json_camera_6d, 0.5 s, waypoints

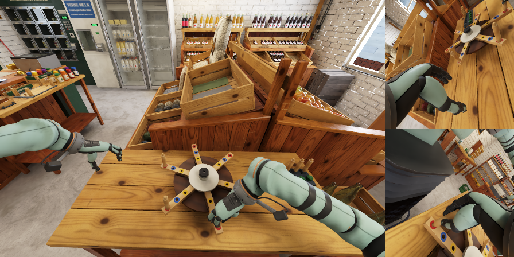R 83 274 420, -8 78 62, -94 15 -30, 7, tips 13 31 104, 19 50 106, 3 52 106. L -298 122 501, 0 79 61, -78 38 -49, 58, tips 13 -3 105, 18 -75 105, 3 -75 105. Base. Head 1 32. Camera 1413, 0 -79 -61
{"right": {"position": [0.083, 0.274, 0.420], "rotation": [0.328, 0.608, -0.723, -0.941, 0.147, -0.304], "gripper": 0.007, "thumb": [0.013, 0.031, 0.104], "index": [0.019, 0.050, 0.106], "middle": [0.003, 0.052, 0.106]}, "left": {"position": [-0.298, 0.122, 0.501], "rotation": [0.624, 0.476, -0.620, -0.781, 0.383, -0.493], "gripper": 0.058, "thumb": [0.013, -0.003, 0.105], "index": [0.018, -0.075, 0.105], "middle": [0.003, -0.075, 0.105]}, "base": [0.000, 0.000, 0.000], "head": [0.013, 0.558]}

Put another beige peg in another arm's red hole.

{"right": {"position": [0.083, 0.286, 0.429], "rotation": [0.328, 0.609, -0.722, -0.941, 0.148, -0.304], "gripper": 0.000, "thumb": [0.014, 0.045, 0.099], "index": [0.018, 0.045, 0.104], "middle": [0.004, 0.045, 0.104]}, "left": {"position": [-0.298, 0.122, 0.501], "rotation": [0.624, 0.476, -0.619, -0.781, 0.383, -0.493], "gripper": 0.059, "thumb": [0.013, -0.004, 0.105], "index": [0.017, -0.075, 0.105], "middle": [0.003, -0.074, 0.106]}, "base": [0.000, 0.000, 0.000], "head": [0.013, 0.558]}
